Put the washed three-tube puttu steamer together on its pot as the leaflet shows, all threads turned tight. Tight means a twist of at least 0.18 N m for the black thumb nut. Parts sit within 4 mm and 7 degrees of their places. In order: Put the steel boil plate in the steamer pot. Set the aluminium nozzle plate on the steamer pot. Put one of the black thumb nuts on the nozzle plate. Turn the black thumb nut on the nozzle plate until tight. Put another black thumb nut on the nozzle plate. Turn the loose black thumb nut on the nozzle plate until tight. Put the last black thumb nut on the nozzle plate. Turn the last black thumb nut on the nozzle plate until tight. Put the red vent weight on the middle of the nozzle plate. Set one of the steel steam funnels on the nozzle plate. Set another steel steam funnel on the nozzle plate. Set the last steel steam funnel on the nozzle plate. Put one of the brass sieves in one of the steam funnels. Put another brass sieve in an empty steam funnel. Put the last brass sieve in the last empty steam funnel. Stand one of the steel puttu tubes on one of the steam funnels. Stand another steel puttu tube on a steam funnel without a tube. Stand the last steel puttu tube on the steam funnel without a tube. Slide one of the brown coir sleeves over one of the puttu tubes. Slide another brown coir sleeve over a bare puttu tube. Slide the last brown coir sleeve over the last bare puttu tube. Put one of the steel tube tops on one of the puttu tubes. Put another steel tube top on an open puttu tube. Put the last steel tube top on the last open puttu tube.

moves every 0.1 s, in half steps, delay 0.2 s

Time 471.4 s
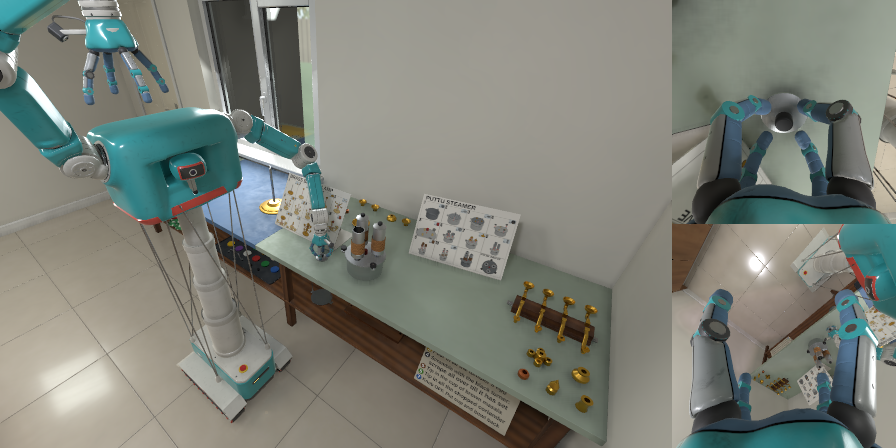C533 R399528424500600501560499580126t500427623i572500623m500572623r428500623e336511422 L487733545500600500484500401044t500528623i528500623m500471623r472500623e469628593

L500498500
Lt500495500i496500500m500504500r505500500
Lt500495500i496500500m500504500r505500500
Lt500495500i496500500m500504500r505500500
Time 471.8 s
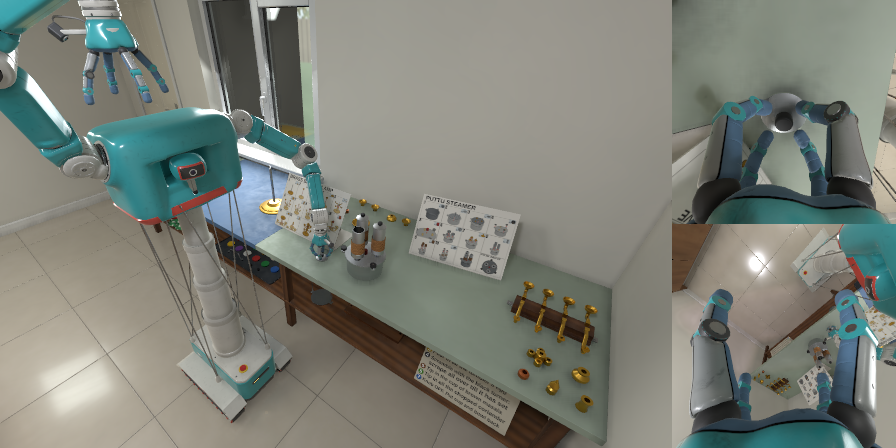C533 R399528424500600501560499580126t500427623i572500623m500572623r428500623e336511422 L487733545500600500484500401038t500525623i525500623m500474623r475500623e469628593

Lt500495500i496500500m500504500r505500500
Lt500495500i496500500m500504500r506500500
Lt500495500i496500500m500504500r506500500
Lt500495500i496500500m500504500r506500500
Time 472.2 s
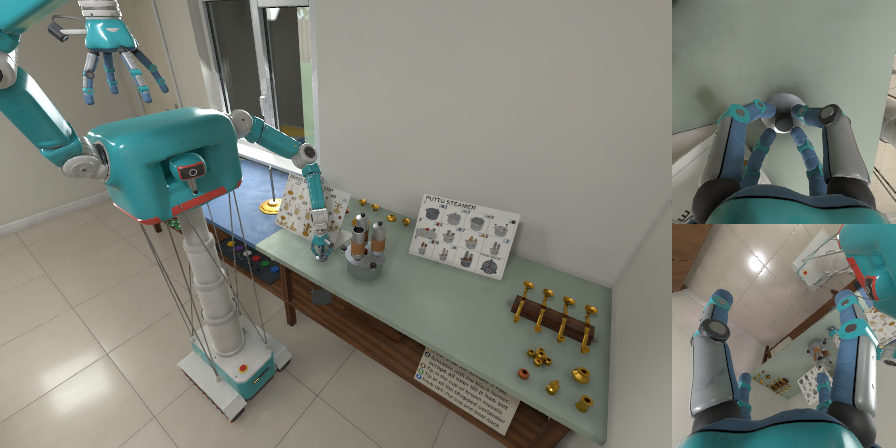C533 R399528424500600501560499580126t500427623i572500623m500572623r428500623e336511422 L487733545500600500484500401028t500519623i521500623m500478623r480500623e469628593

Lt500495500i496500500m500504500r506500499
L499498502t500495500i496500500m500504500r506500499
Lt500500499i501500500m500505500r501500499
Lt500494497i491500496m500508496r509500495
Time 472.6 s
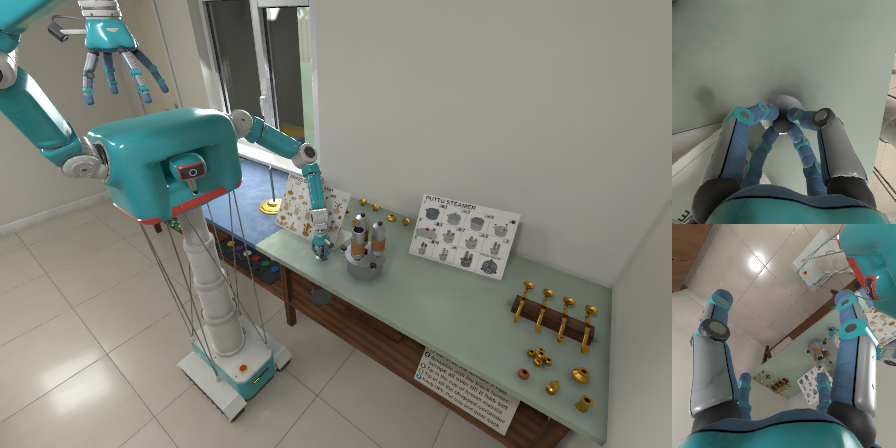C533 R399528424500600501560499580126t500427623i572500623m500572623r428500623e336511422 L487733545500600500484500401018t500514623i517500623m500482623r486500624e469628593

Lt500484490i477500486m500522487r524500485
Lt500475483i466500475m500532475r534500473
Lt500475481i465500472m500534473r535500471
Lt500476482
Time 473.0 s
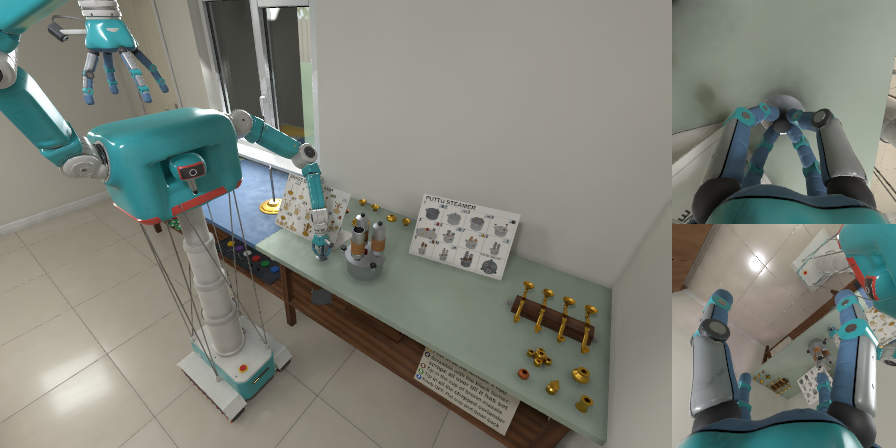C533 R399528424500600501560499580126t500427623i572500623m500572623r428500623e336511422 L487733545500600500484500401014t500512623i516500623m500484623r488500623e469628593

Lr533500472
Lt500477483
Lm500534473
hold
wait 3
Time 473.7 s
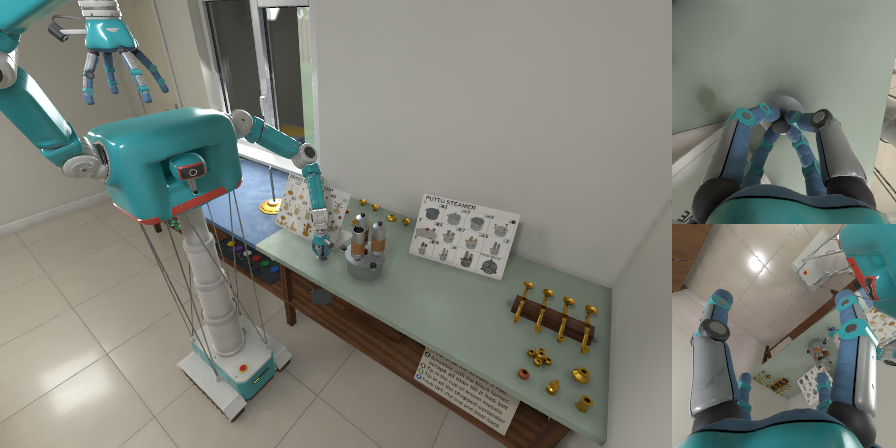C533 R399528424500600501560499580126t500427623i572500623m500572623r428500623e336511422 L487733545500600500484500401012t500510622i515500622m500485622r490500622e469628593

hold
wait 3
L498488499
L498474499
L500450500
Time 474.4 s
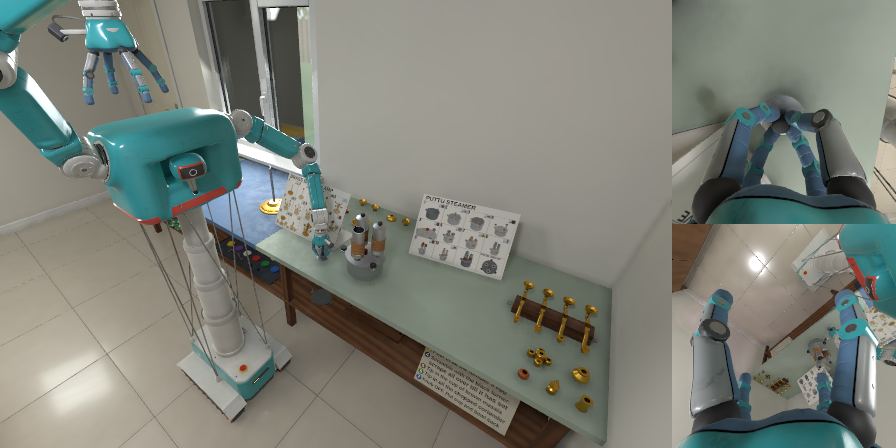C533 R399528424500600501560499580126t500427623i572500623m500572623r428500623e336511422 L487733545500600500484500401012t500510622i515500622m500485622r490500622e469628593

L503422499
L507398495
L511382492e527422526
L517374489e525418520
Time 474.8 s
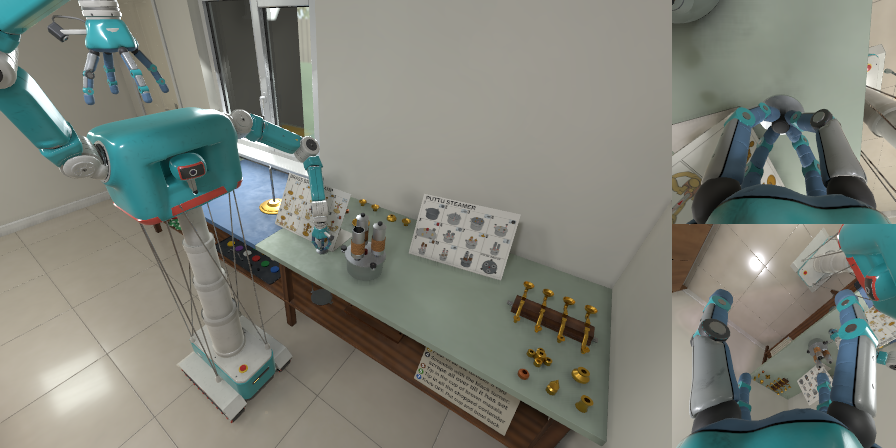C533 R399528424500600501560499580126t500427623i572500623m500572623r428500623e336511422 L487720545501600500484500401012t500510622i515500622m500485622r490500622e471622598

L524374485m501534472r533500473e517426518
L529380479
L538386475
L548392469
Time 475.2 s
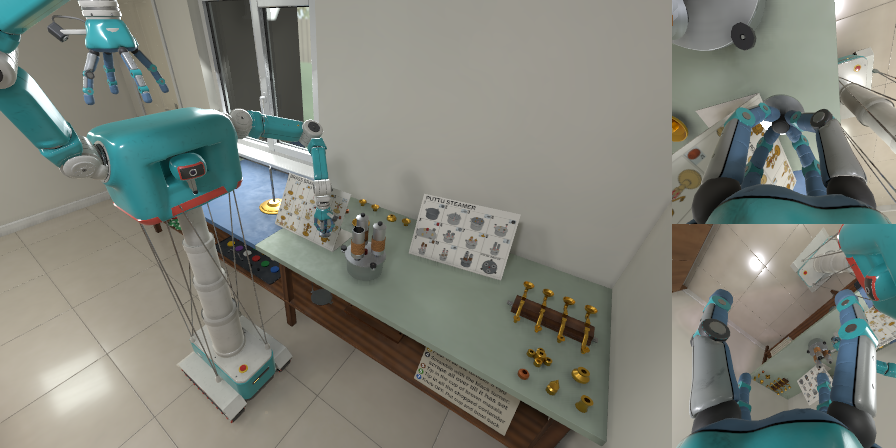C533 R399528424500600501560499580126t500427623i572500623m500572623r428500623e336511423 L492693542501600500484500401012t500510622i515500622m500485622r490500622e476605603

L559400461
L568408457
L575418454i465500472m501534472
L572436455t500477484m501534472
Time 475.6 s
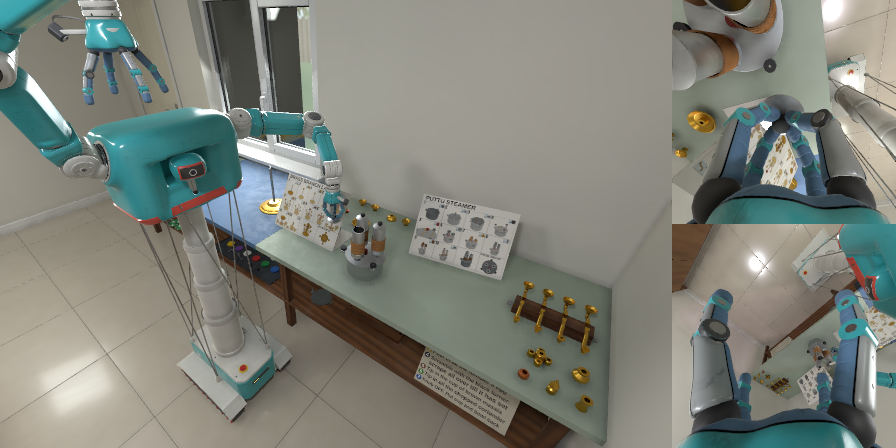C533 R399528424500600501560499580126t500427623i572500623m500572623r428500623e336511423 L503670534500600500484500401012t500511622i515500622m500485622r490500622e479594600

L566460458502500501500m501534472
L554490468m501534472
L536522479m502534472
L519536490m502534472
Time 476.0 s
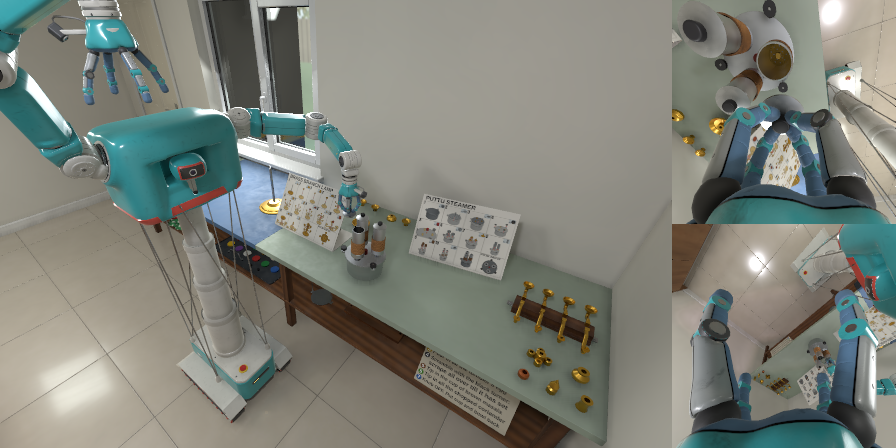C533 R399528424500600501560499580126t500427623i572500623m500572623r428500623e336511423 L519659525499600500484500401012t500511622i515500622m500485622r490500622e484592588

L508530498m502534472
L501518498m502534472
Lt501477484m502534472
Lt501477484m502534472
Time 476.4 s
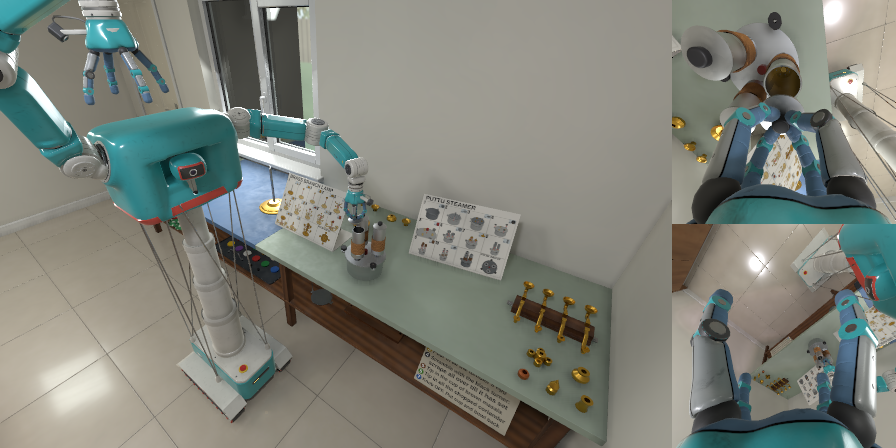C533 R399528424500600501560499580126t500427623i572500623m500572623r428500623e336511422 L523666522499600501484501401012t500511622i515500622m500485622r490500622e484596581

L499498502t501477484m502534472
Lt501477484m502534472
Lt501477484m502534472
Lt501477484m502534472r532499474
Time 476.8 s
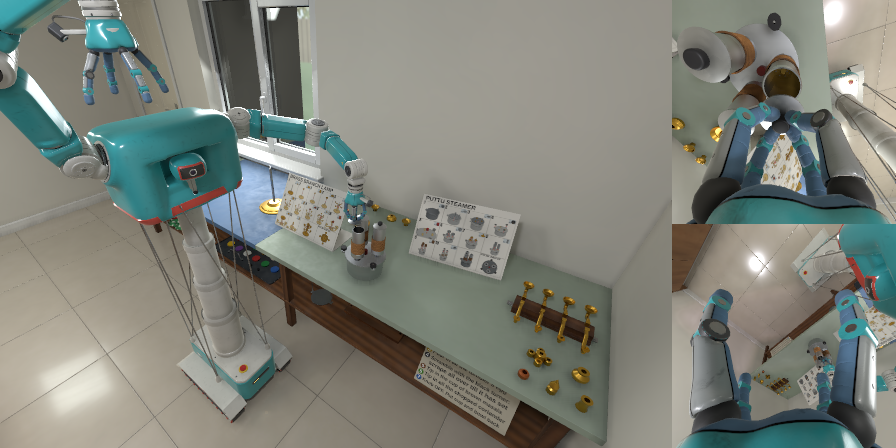C533 R399528424500600501560499580126t500427623i572500623m500572623r428500623e336511423 L523666522500600501484500401012t500511622i515500622m500485622r490500622e484597581

L503498495t501477484m502534472
L512500482t501477484m502534472
L516502475t501477484m502534472r532499474
L513502480t501477484m502534472r532499474
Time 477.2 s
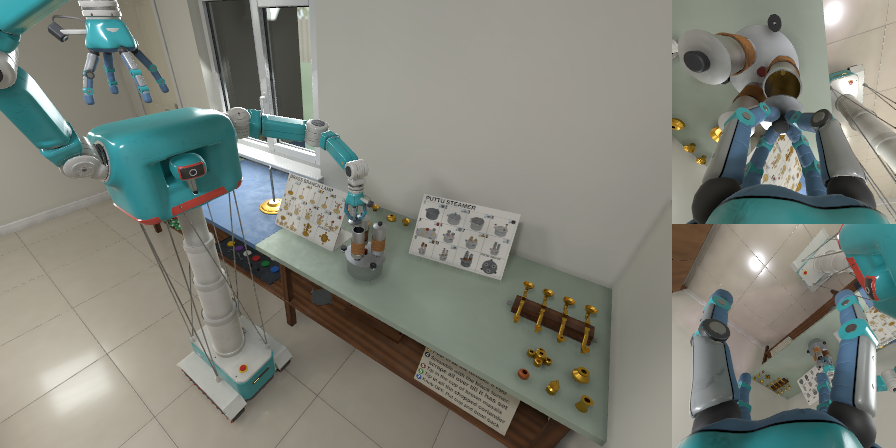C533 R399528424500600501560499580126t500427623i572500623m500572623r428500623e336511423 L524667521500600501484500401012t500511622i515500622m500485622r489500622e484597580

L507504488t501477484m502534472r532499474
L503506495t501477484m502534472r532499474
L501508498t501477484m502534472r532499474
L499508502t501477484m502534472r532499474
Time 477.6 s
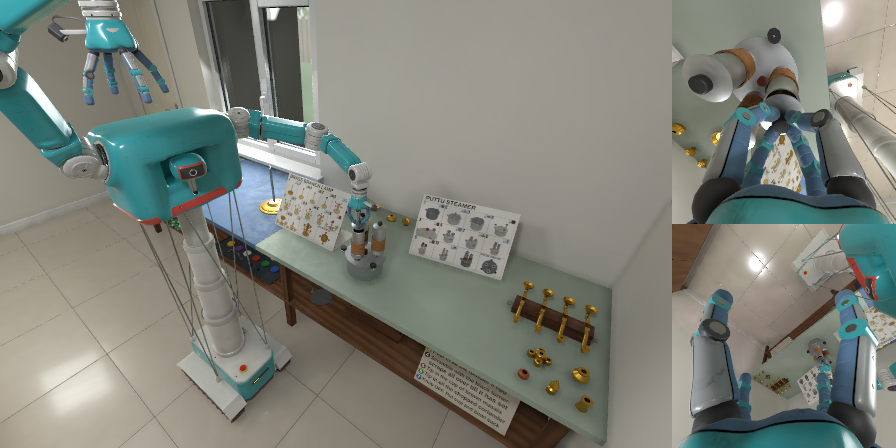C533 R399529424500600501560499580126t500427623i572500623m500572623r428500623e336511423 L527668517499600501484500401012t500511622i515500622m500485622r489500622e485599574

L499514502t501477484i465499471m502534471r532499474
L499520502t501477484i465499471m502534471r532499474
L497518501t501477484i465499471m502534471r532499474
Lt501477484i465499472m502534472r532499474
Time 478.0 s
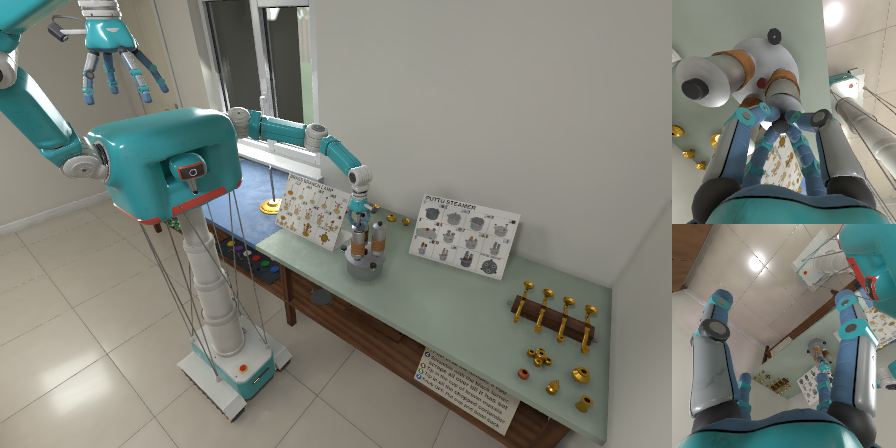C533 R399528424500600501560499580126t500427623i572500623m500572623r428500623e336511423 L527672517500600501484500401012t500511622i515500622m500485622r489500622e484600573

L499500502t501477484i465499472m502534472r532499474
Lt501477484i465499472m503534472r532499474
Lt501477484i465499472m503534472r532499474
Lt500488493i480500488m502520488r518500489
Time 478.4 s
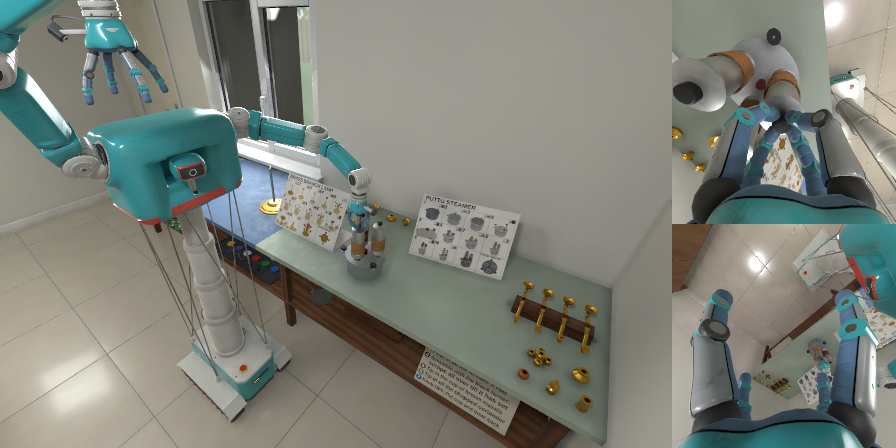C533 R398528424500600501560499580126t500427623i572500623m500572623r428500623e336511423 L527673517500600500484500401012t500511622i515500622m500485622r489500622e484601572

Lt500501500i499500500m500501500r501500500
Lt500501500i501500500m500499500r499500500
Lt500502500i502500500m500498500r498500500
Lt500503499i503500499m500497499r497500499
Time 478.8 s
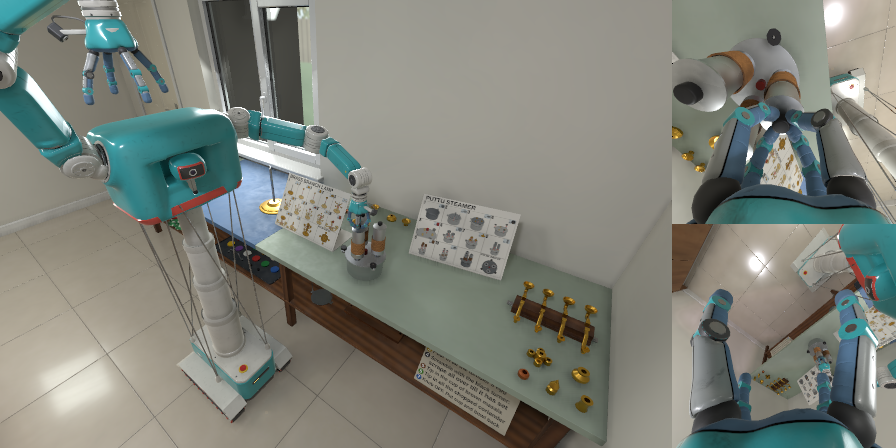C533 R398528424500600501560499580126t500427623i572500623m500572623r428500623e336511422 L527673517500600500484500401015t500512623i517500623m500484623r488500623e484601572

Lt500509500i508500500m500492500r490500500
Lt500519500i518500500m500483500r479500499
Lt500524501i523500501m500477501r473500500
Lt500526501i526500501m500473501r472500501
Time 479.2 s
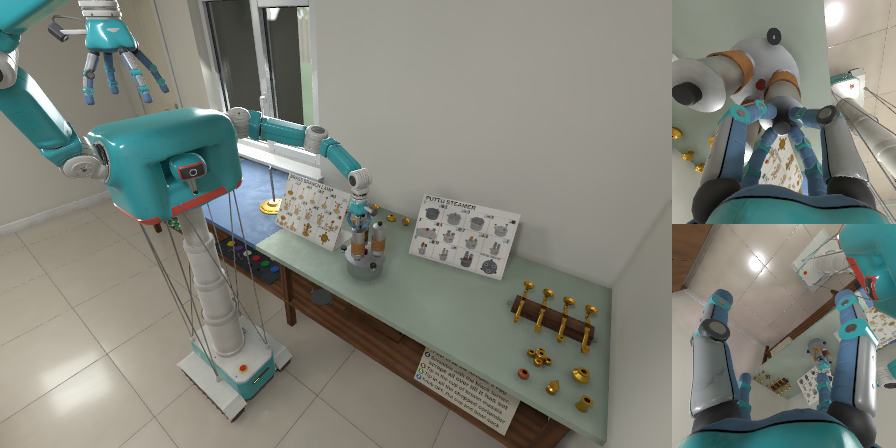C533 R399528424500600501560499580126t500427623i572500623m500572623r428500623e336511422 L527674517500600500484500401027t500519622i522500622m500478622r482500622e484602572

Li517500500m500483500
Lt500510500i509500500
hold
Lm500499500
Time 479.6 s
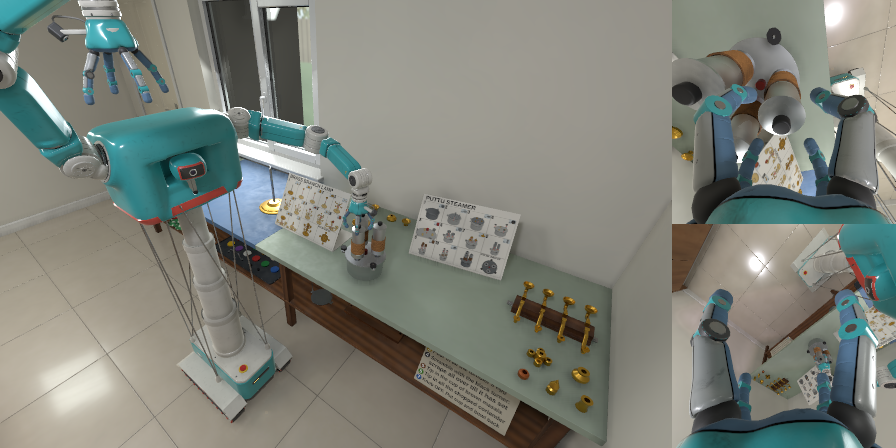C533 R399528424500600501560499580126t500427623i572500623m500572623r428500623e336511423 L527674517500600500484500401080t500546624i547500623m500453623r454500624e484602572

hold
hold
hold
hold
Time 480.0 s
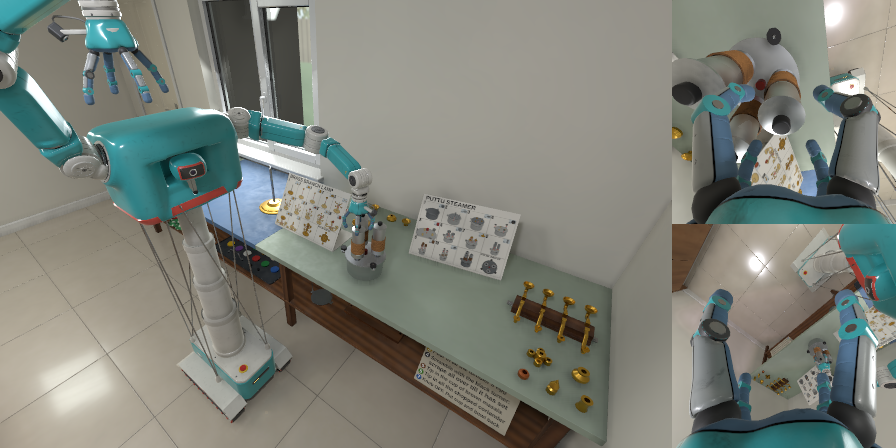C533 R399528424500600501560499580126t500427623i572500623m500572623r428500623e336511423 L527673517500600500484500401084t500548623i548500623m500451623r451500623e484601572

hold
L497490501
L497476501
L497458501500504500500
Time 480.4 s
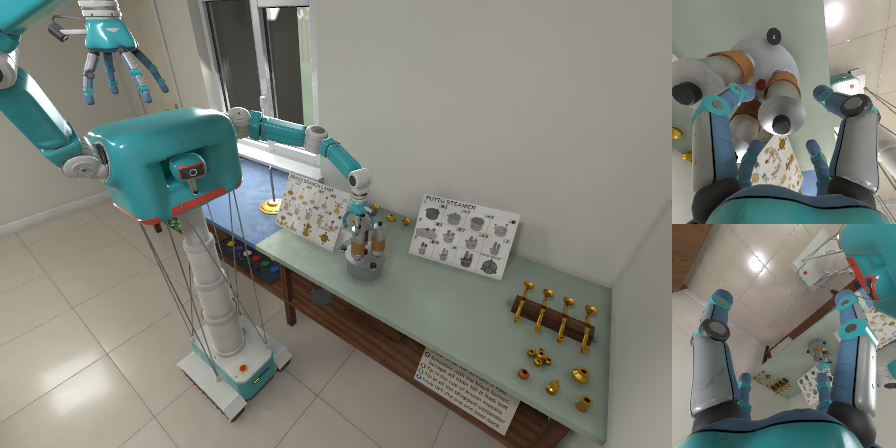C533 R399528424500600501560499580126t500427623i572500623m500572623r428500623e336511423 L527673517500600500484500401084t500549623i548500623m500451623r451500623e484601572

L494440499500510500500
L481436492500530500500
L464444483500556500500
L451460476500576500500
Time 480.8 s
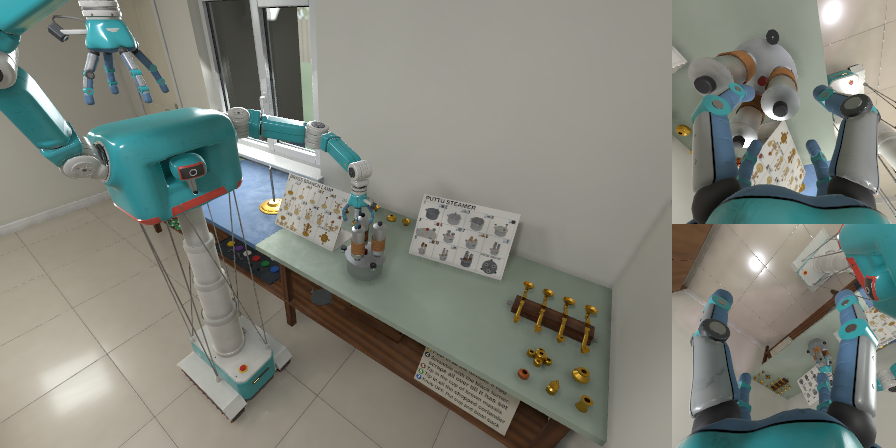C533 R399528424500600501560499580126t500427623i572500623m500572623r428500623e336511423 L526664517500600501477501403084t500549623i548500623m500451623r451500623e485597574

L448476474500586500500
L446488473500590500500
L443496474500590500500
L440500472500582500500
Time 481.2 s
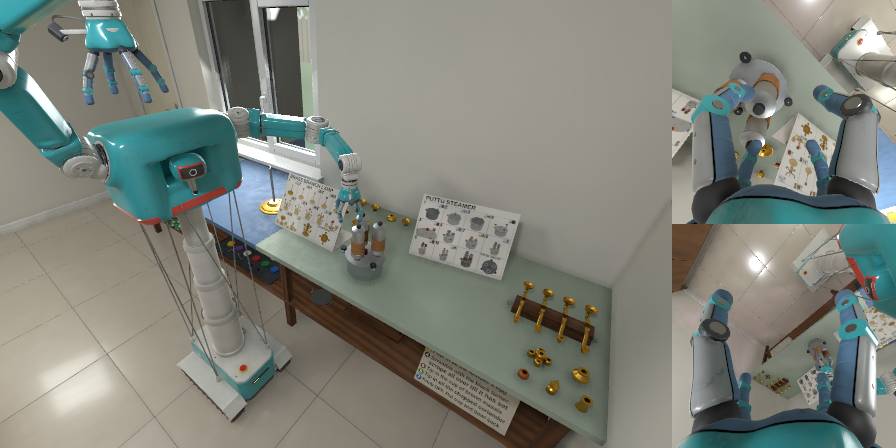C533 R399528424500600501560499580126t500427623i572500623m500572623r428500623e336511423 L516657511500600500427501432084t500549623i548500623m500451623r451500623e485593576

L436506470500568500500
L442508473500546500500
L457506479499522502500
L473502488
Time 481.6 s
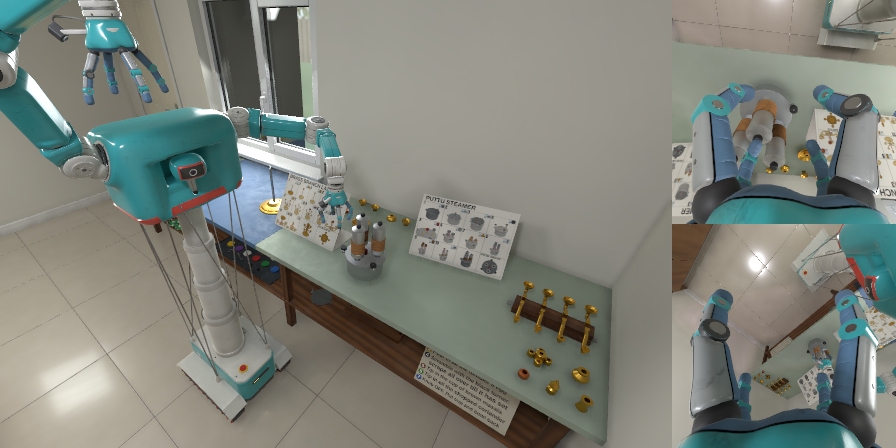C533 R399528424500600501560499580126t500427623i572500623m500572623r428500623e336511422 L503658505501600500402501482084t500549623i548500623m500451623r451500623e485593575

hold
hold
hold
hold
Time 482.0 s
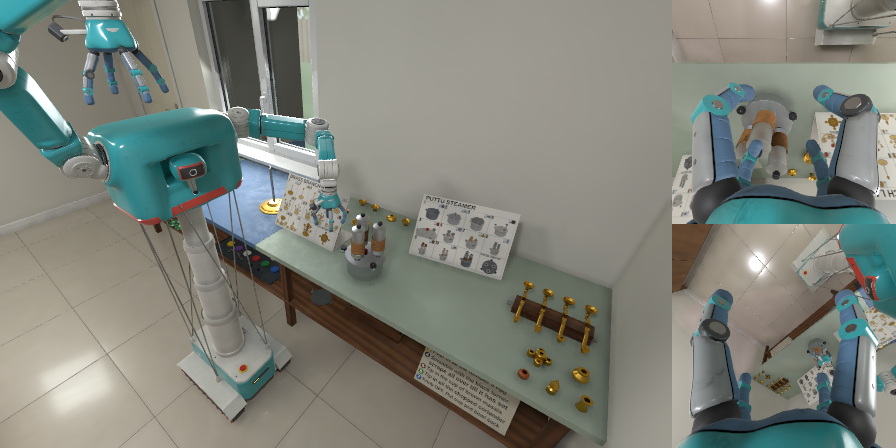C533 R399528424500600501560499580126t500427623i572500623m500572623r428500623e336511423 L498659503500600500401500488084t500549623i548500623m500451623r451500623e485594574

hold
hold
hold
hold
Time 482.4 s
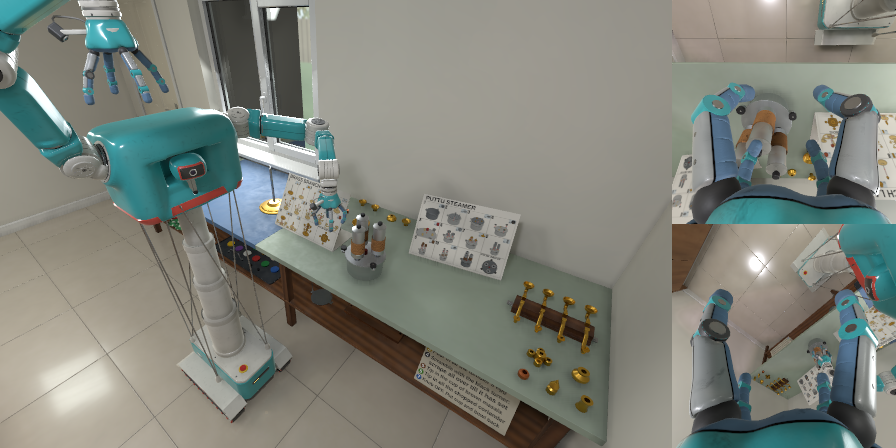C533 R399528424500600501560499580126t500427623i572500623m500572623r428500623e336511423 L498659503500600500401500488084t500549623i548500623m500451623r451500623e485594574

hold
hold
hold
hold
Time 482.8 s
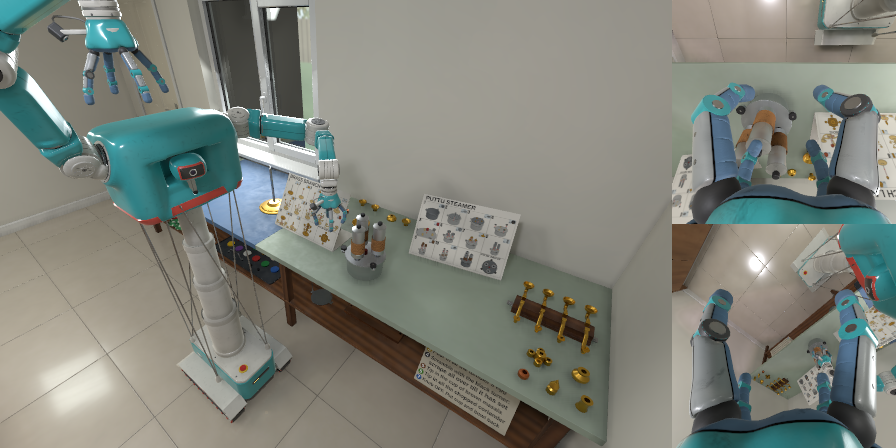C533 R399528424500600501560499580126t500427623i572500623m500572623r428500623e336511423 L498659503500600500401500487084t500549623i548500623m500451623r451500623e485594574

hold
hold
hold
hold
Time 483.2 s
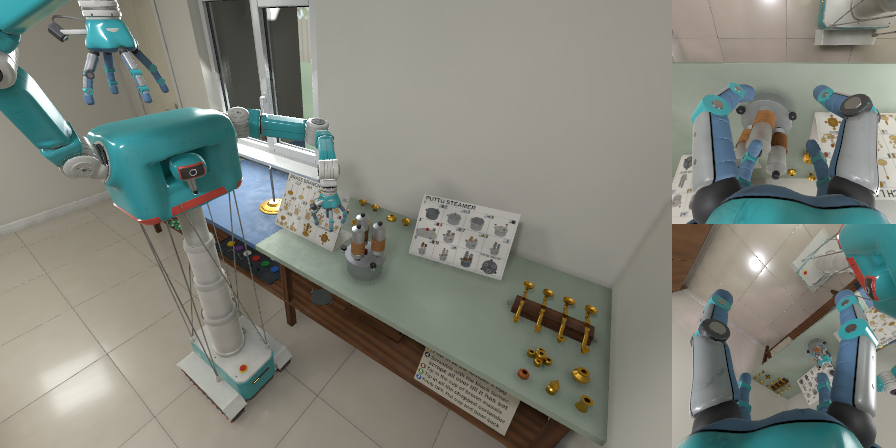C533 R399528424500600501560499580126t500427623i572500623m500572623r428500623e336511423 L498659503500600500401500487084t500549623i548500623m500451623r451500623e485594574

hold
hold
hold
hold
